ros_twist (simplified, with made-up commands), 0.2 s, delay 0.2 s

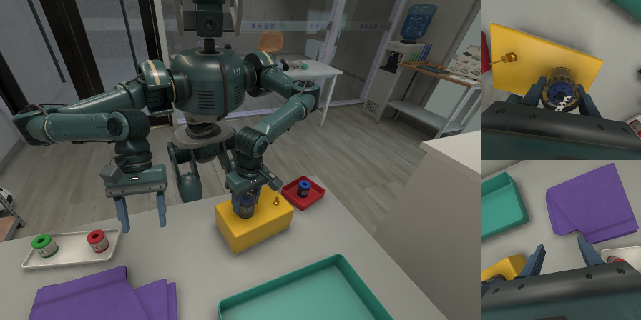R 478 -364 208, 42 -13 -90, -30 -95 0, 64. L 473 -101 126, 0 -1 -100, 7 -100 1, 58. Base. Camera 838 -356 615, -68 43 -60, 51 86 4

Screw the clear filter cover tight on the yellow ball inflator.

right_twist: {linear: {x: 0.000, y: 0.000, z: 0.000}, angular: {x: 0.00, y: 0.00, z: 0.00}}
right_gripper: {position: 0.064}
left_twist: {linear: {x: 0.000, y: 0.000, z: 0.000}, angular: {x: 0.00, y: 0.01, z: -0.30}}
left_gripper: {position: 0.047}
cmd_vel: {linear: {x: 0.000, y: 0.000}, angular: {z: 0.00}}
